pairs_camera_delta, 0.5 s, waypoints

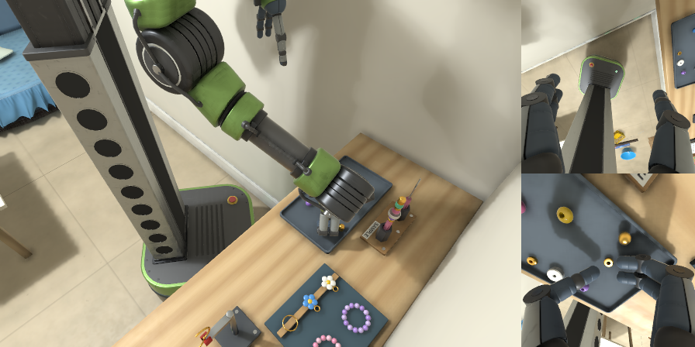R 151 105 762, 3 58 81, -7 81 -58, 21, tips 0 -19 129, 12 19 130, -12 18 131. L 31 -323 807, 5 65 76, 30 71 -63, 126, tips 0 75 145, 12 -74 147, -12 -74 147. Base. Camera 669, -3 -64 -77

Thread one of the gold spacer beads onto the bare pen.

R: position x=+0 y=+5 z=+5 rotation rx=+0.0 ry=+0.0 rz=+0.0 grip=-8 thumb thumb_x=+0 thumb_y=+5 thumb_z=+0 index index_x=+0 index_y=-4 index_z=+0 middle middle_x=+0 middle_y=-5 middle_z=+0 | L: position x=+0 y=+0 z=+0 | base forward=+0 left=+0 turn_left=+0.0
